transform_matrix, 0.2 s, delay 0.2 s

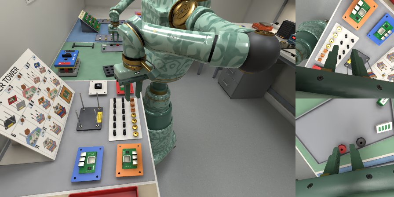R 187 -587 926, -1 0 -100, 97 -26 -1, 22. L 291 391 1124, 0 -1 -100, 98 19 0, 28. Base. Camera 407 806 1488, -29 -70 -65, -95 31 9
right matrix: 0.261 0.965 -0.005 0.187 0.965 -0.261 0.003 -0.587 0.002 -0.006 -1.000 0.926; gripper: 0.022
left matrix: -0.193 0.981 -0.001 0.291 0.981 0.193 -0.007 0.391 -0.007 -0.002 -1.000 1.124; gripper: 0.028
base: 0.000 0.000 0.000

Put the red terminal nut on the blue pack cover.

right matrix: 0.257 0.966 -0.003 0.170 0.966 -0.257 0.003 -0.601 0.002 -0.004 -1.000 0.914
left matrix: -0.193 0.981 -0.001 0.292 0.981 0.193 -0.006 0.391 -0.006 -0.002 -1.000 1.125
